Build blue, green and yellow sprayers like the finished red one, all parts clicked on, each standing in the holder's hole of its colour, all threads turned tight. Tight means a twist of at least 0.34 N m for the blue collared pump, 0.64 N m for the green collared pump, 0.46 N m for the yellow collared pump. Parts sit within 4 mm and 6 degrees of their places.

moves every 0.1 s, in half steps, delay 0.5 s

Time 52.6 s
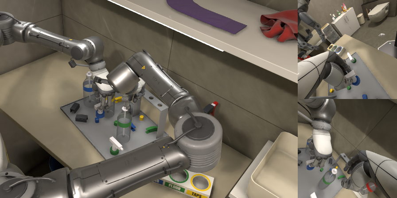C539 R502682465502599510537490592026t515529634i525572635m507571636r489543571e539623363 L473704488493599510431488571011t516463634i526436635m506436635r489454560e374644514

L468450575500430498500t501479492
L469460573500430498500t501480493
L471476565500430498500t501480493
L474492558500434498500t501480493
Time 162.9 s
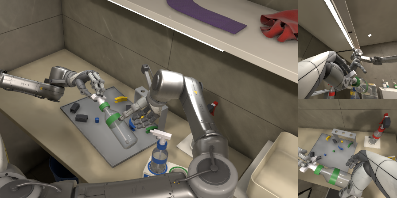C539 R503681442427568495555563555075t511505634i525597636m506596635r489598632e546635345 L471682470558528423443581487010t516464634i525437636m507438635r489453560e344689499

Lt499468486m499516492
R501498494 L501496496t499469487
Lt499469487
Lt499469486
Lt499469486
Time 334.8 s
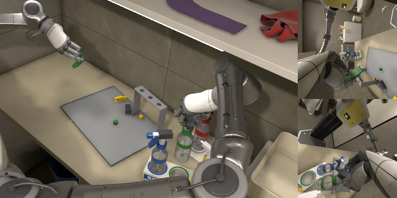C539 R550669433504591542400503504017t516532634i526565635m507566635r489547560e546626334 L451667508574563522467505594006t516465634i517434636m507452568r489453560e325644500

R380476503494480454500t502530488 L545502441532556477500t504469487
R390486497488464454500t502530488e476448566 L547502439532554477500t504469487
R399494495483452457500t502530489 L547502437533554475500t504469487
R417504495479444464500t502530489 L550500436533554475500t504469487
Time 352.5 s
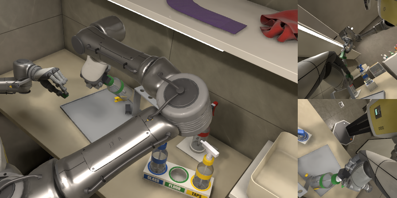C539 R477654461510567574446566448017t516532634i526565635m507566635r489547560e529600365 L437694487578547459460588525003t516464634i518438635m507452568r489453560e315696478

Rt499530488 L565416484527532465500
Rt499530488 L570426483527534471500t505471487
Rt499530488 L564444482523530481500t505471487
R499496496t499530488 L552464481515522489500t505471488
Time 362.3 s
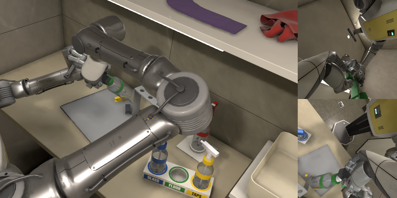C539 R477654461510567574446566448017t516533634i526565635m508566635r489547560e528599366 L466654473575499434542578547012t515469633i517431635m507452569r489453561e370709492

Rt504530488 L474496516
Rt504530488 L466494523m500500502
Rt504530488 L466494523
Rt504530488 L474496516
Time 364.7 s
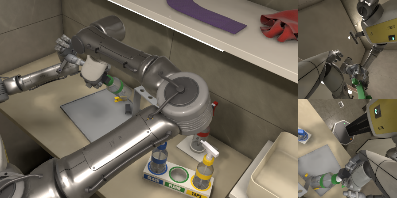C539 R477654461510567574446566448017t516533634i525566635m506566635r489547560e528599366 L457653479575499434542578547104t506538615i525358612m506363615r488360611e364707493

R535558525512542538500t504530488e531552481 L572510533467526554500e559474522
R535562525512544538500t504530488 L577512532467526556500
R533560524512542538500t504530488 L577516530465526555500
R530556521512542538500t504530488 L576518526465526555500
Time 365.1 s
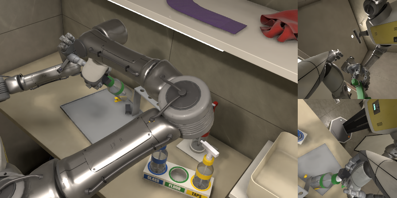C539 R478656462512566574437562454017t516533634i525566635m506566635r489547560e530601365 L460653481571502430535585538104t506539615i525358612m506357612r489357608e365706494

R522542513509534531500t504530488 L569520512467524554500
R511522507508524520500t504530488 L560522498470522550500
R502506500506512512500t504530488 L540524478477516536500
R499502498503504505500t504530488 L519522463490508518500
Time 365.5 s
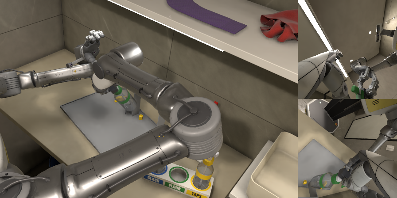C539 R485669468517565574412544482017t516533634i525566635m506566635r489547560e536611361 L474657488553507416503599511104t506539614i525358612m506357612r489357608e376700498

Rt504530488 L506522454497502505500
Rt504530488 L505522452
Rt504530488 L505520452
Rt504530488 L505520452
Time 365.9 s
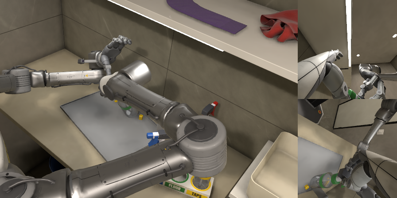C539 R490676472521565573404527504017t516533634i525566635m506566635r489547560e540620358 L487661490535502406467594490104t506539614i525358612m506357612r489357608e386696500

Rt504530488 L504518456
Rt504530488 L503516462
Rt504530488 L502510474
Rt504530488 L501502488
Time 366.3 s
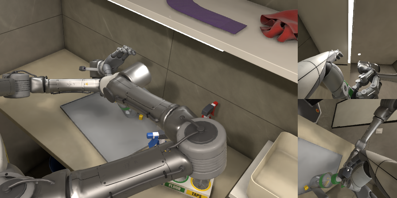C539 R489677472521565573403525505017t516533634i525566635m506566635r489547560e540622358 L489666481532501405462592488104t506539614i525358612m506357612r489357608e386700498

Rt504530488
Rt504530488
Rt504530488
Rt504530488
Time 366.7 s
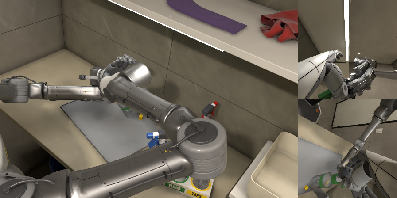C539 R490677472521565573403525505017t516533634i525566635m506566635r489547560e540622358 L490670473533501405462592488104t506539614i525358612m506357612r489357608e385704495

Rt504531487
Rt506544477i497477490m499479488 L498500489500502502500
Rt507546476m499477488 L501506480498502501500
R499496498t507547475i495475489m501476487 L502508476498502501500
Rt507548474 L501506478
R500494500t507548474 L500504484
R499494504t507547475 L501504488498500500500
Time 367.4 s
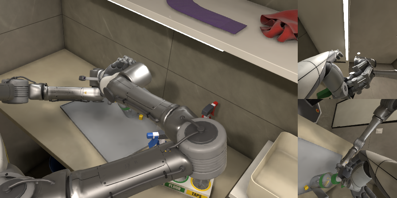C539 R490677472521565573403525505017t516533634i525566635m506566635r489547560e540622358 L491670472533501405462592488104t506539614i525358612m506357612r489357608e386705494

R499492506502500499500t507547475 L501504488
R496490507t507547475 L502504484498502500500
R498488510504500499500t507547475 L501504478
R497486514t507547475 L502508472
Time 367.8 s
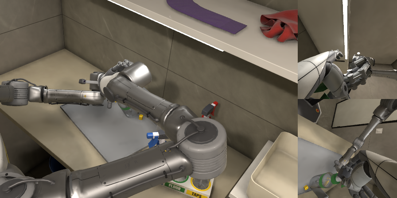C539 R490677472521565573403525505016t516533634i524565635m506566635r489547560e540621358 L491672468531500405461591487104t506539614i525358612m506357612r489357608e385706493

R496484516t507547475m499476488 L503510470496502501500
R496484516504498499500t507547475 L505510470
R496484516t507547475 L503510468
R496484516t507547475 L503508468
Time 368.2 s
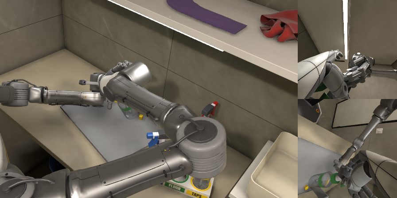C539 R489676472521565573403526505016t516533634i524565635m506566635r489547560e540621358 L491672468531499405461591487104t506539614i525358612m506357612r489357608e386707493

Rt507547475
Rt507547475
Rt507547475
Rt507547475
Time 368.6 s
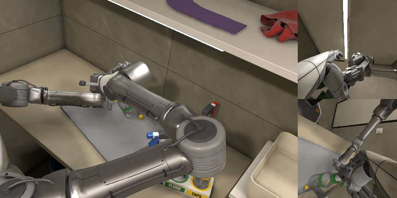C539 R490676472521565573404526505016t516533634i524565635m507566635r489547560e540621359 L491673467531499405461591486104t506539614i525358612m506357612r489357608e386707492

Rt507547475
R495486511t507547475 L504506474
R497492505504500499500t507547475e496496507 L502504482496500499500
R498496501502500500500t507547475 L501502488498500500500
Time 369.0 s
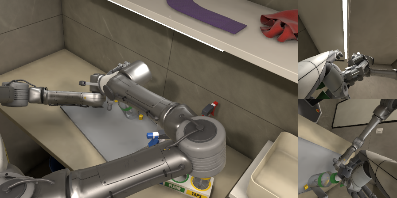C539 R490676472521565573404526505016t516533634i524565635m507566635r489547560e540621359 L491673467531500405461591487104t506539614i525358612m506357612r489357608e386707493

R499498498t507547475 L498498491
R499500496t507547475 L498496500498500500500
R501500496500502500500t507547475 L498494508
R501500496t507547475 L496488518
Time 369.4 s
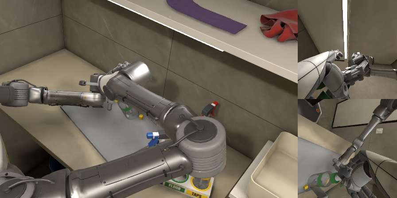C539 R490676472521565573404526505016t516533634i524565635m507566635r489547560e540621358 L491673467531500405461591487104t506539614i525358612m506357612r489357608e386707493

Rt507547475 L495484523500500500500
Rt507547475 L494480536
Rt507547475 L495474548
R499498496t506547475 L493470558
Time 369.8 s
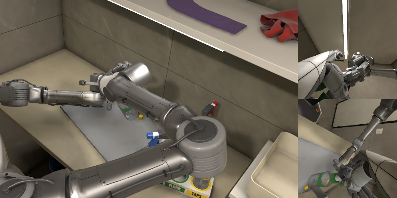C539 R490676472521564574403526505016t516533634i523565635m507566635r489547560e540621358 L491673467531500405461591487104t506539614i525358612m506357612r489357608e386707493

Rt506547475 L492468562
Rt506547475 L494470554
Rt506547475 L494474542
Rt506547475 L496482526
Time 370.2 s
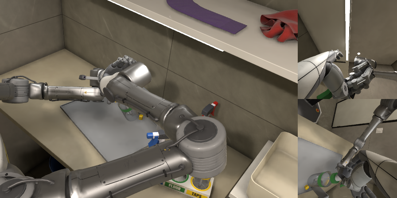C539 R490677472521565573404526505016t516533634i523565635m507566635r489547560e540621358 L490669474531500405461591487104t506539614i525358612m506357612r489357608e386704495

Rt506547475 L498492510
Rt506547475
Rt506547475
Rt506547475
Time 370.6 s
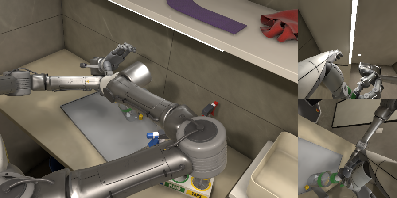C539 R490677472521565573403526505016t516533634i523565635m507566635r489547560e540621358 L489664487531500405461591487104t506539614i525358612m506357612r489357608e387698499

Rt506547475
Rt506547475
Rt506547475 L489496502506494501500
Rt506547475 L473494512513484505500
Rt506547475 L453500524522474509500
Rt506547475 L437514533530468511500
Rt506547475 L442522530530470511500
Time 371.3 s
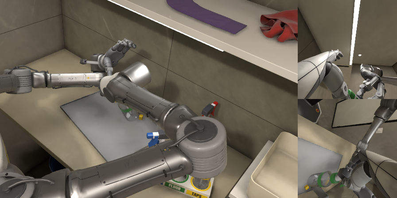C539 R490677472521565573403526505016t516533634i523565635m507566635r489547560e540621358 L489662489531500405461591487104t506539614i525358612m506357612r489357608e388695500

Rt506547475 L459524517522478509500
Rt506547475 L480516506513488505500
Rt506547475 L494506499
Rt506547475
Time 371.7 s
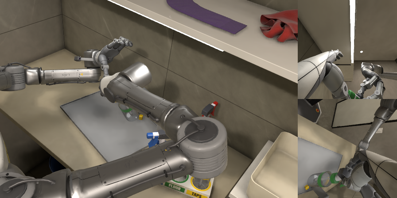C539 R490677472521565573403526505016t516533634i523565635m507566635r489547560e540621358 L484663492540510409458590491104t506539614i525358612m506357612r489357608e378693502

Rt506547475
Rt506547475 L499498498
Rt506547475 Li500501501
Rt506547475 Lt500496504i498506507m499514507r500505503
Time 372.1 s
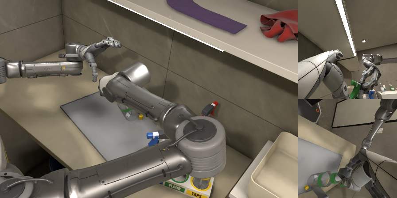C539 R489677472521565573404526505016t516533634i523565635m507566635r489547560e540621358 L475668498554527420454589499104t506539614i525358612m506357612r489357608e362689504

Rt506547475 Lt501486511i494516515m498552508r498539513
Rt506547475 Lt502478515i493525519m499583487r498582498
Rt506547475 Lt502477514i494524516m501576463r500587471
Rt506547475 Lt502483509m505543461r502558453
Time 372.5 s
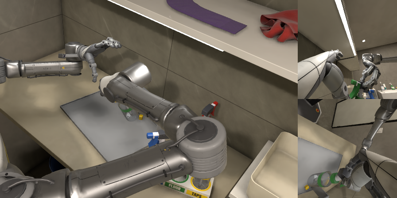C539 R490677472521565573403526505016t516533634i523565635m507566635r489547560e540621358 L475668498554527420454589499104t506539614i525358612m506357612r489357608e362689504

Rt506547475 Lm503514479r503521466
Rt506547475 Lm500503493
Rt506547475 Lm500501498r501501494
R497498497t506547475
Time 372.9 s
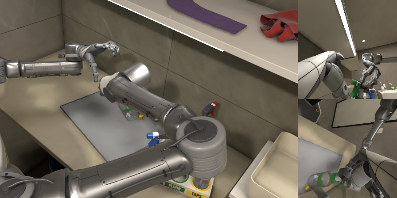C539 R490677472521565573403526505016t516533634i523565635m507566635r489547560e540621358 L475668498554527420454589499104t507527624i519372626m502409620r486399621e362689504

R479492501501502496500t506547475
R459480509501506494500t506547475
R450462511504516491500t506547475
R457446509504524491500t506547475
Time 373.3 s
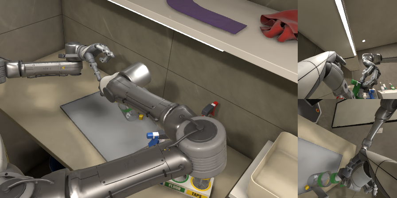C539 R490677472521565573403526505016t516533634i523565635m507566635r489547560e540621358 L475668498554527420454589499074t509510633i516387634m507452582r489456575e362689504

R489432495506534493500t505547475
R526422484509542498500t505547475
R558426472512548503500t505547475
R576434466513552505500t505547475
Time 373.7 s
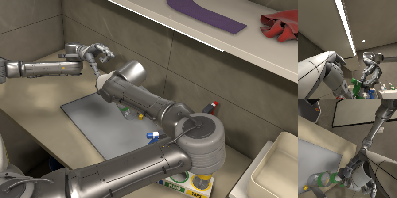C539 R486675473524564573404528507016t516533634i523565635m507566635r489547560e539619361 L476668498554527420454589499074t509510633i516387634m507453581r489457572e362689504

R584446464514556509500t505547475
R587454463516560512500t505547475
R587464461517562514500t505547475
R588472459517564516500t505547475
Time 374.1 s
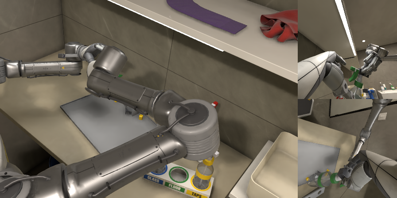C539 R484662473544560567410531531016t516533634i523565635m507566635r489547560e536614363 L475668498554527420454589499074t509510633i516387634m507453581r489457572e362689504

R588480459516566518500t505547475
R583488460516566518500t505547475m499476487e506506485
R579498459514566518500t505547475e504504491
R575504460514566520500t505547475e502508499
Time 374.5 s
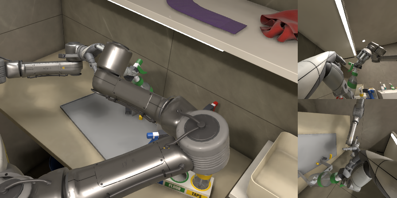C539 R502650465564558550428521567016t516533634i523565635m507566635r489547560e539613353 L475668498554527420454589499074t509510633i516387634m507453581r489457572e362689504

R571512459514566520500t505547475e504514501
R569520459513568522500t505547475e503514505
R565530458512568521500t505547475
R562538455511566523500t505547475
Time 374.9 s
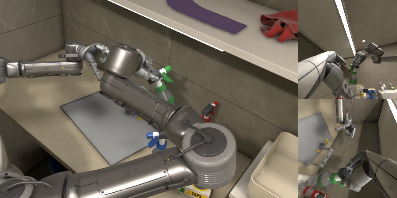C539 R521646456573563525465503594016t516533634i523565635m506566635r489547560e541615347 L475668498554527420454589499074t509510633i516387634m507453581r489457572e362689504

R556552451511564523500t505547475
R553564451509564525500t504547475
R542576450505556524500t504547475
R531582454503546521500t504547475e510540494
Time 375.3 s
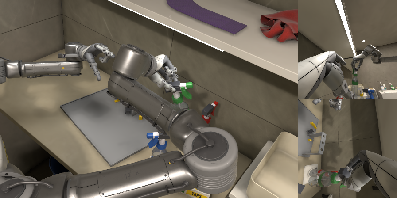C539 R536648447568573497513491599016t516533634i523566635m504565635r489547560e542617346 L475669498554527420454589499074t509510633i516387634m507453581r489457572e362689504

R519568463501532515500t504547475
R510546474500520510500t504547475
R503524486t504547475
R499508494500502502500t503547475
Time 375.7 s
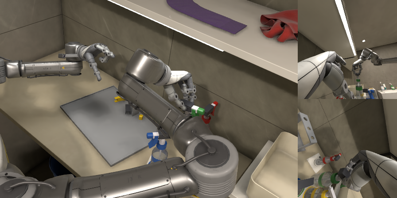C539 R548659437547585476559490580016t516533634i522566635m504565635r489547560e544623346 L475668498554527420454589499074t509510633i516387634m507453581r489457572e362689504

Rt503547475
Rt503547475
Rt503547475
Rt503547475
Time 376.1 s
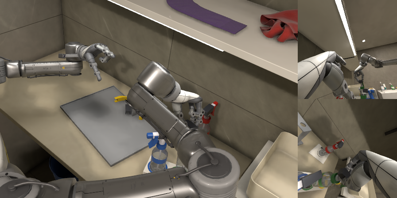C539 R552673429529590468578497563016t516533634i522566635m504565635r489547560e546630344 L476668498554527420454589499074t509510633i516387634m507453581r489457572e362689503

Rt503547475
Rt503547475
R499500496t502547475
R499508496503500505500t502547475
R499512498503500507500t502547475
R499508498t502547475
Rt502547475m501476487
Rt502547475
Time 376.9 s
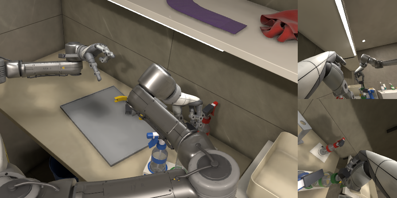C539 R552675429528590468578498562016t516533634i522566635m504565635r489547560e546631343 L475668498554527420454589499074t509510633i516387634m507453581r489457572e362689503

Rt502547475
Rt502547475m498477488
R501498496t502547475
Rt502547475
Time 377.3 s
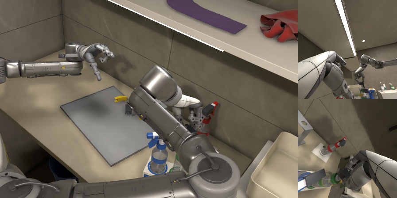C539 R552677429526591469578499562016t516533634i522566635m504565635r489547560e546632343 L475668498554527420454589499074t509510633i516387634m507453581r489457572e362689503

Rt502547475
Rt502547475
Rt502547475
Rt502547475
